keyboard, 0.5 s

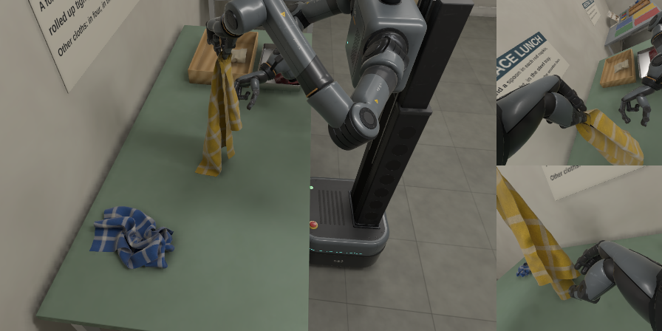R -16 785 1015, -20 59 -79, -98 -4 22, 34, tips 17 22 123, 26 72 125, 6 72 125, -13 40 67. L -65 536 931, -11 98 18, 49 21 -85, 0, tips 16 -37 125, 24 -52 125, 6 -51 126, -14 -43 56. Base. Camera 963, 1 73 68, 100 -1 0

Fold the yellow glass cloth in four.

R> d3 r6 s42 k11 e9 j1
